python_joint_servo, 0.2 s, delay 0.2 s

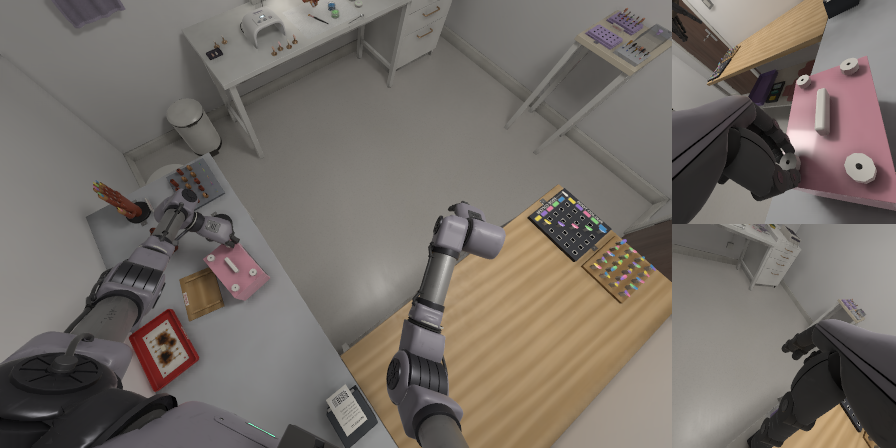R joints 20 -12 81 -13 -64 2, 598 -185 315, 0 0 -100, 100 0 0, 96, tips 15 -12 123, 26 105 124, 5 106 125, -16 106 122, -40 102 103. L joints 11 35 45 75 -79 -119, 328 486 134, 1 -1 -100, -17 99 -1, 16, tips 15 -28 124, 22 -60 126, 5 -58 125, -12 -42 56, -28 -40 51. Torso joints 745. Base. Camera 212 21 1052, 34 14 -93, 38 -93 0
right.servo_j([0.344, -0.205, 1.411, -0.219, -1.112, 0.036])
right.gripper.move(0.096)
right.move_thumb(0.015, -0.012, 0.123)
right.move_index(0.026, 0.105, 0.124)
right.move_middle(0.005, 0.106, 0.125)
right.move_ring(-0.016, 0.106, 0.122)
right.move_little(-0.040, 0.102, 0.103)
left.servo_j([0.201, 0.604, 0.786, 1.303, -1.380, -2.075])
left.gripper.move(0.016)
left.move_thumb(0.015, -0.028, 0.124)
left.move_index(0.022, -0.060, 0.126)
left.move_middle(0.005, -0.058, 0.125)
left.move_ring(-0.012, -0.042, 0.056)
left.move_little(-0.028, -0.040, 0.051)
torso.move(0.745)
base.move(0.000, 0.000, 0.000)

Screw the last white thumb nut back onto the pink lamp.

right.servo_j([0.344, -0.205, 1.411, -0.218, -1.113, 0.036])
left.servo_j([0.205, 0.602, 0.785, 1.285, -1.387, -2.069])
left.gripper.move(0.001)
left.move_thumb(0.015, -0.035, 0.123)
left.move_index(0.021, -0.053, 0.124)
left.move_middle(0.005, -0.055, 0.124)
left.move_ring(-0.012, -0.043, 0.056)
left.move_little(-0.028, -0.041, 0.051)
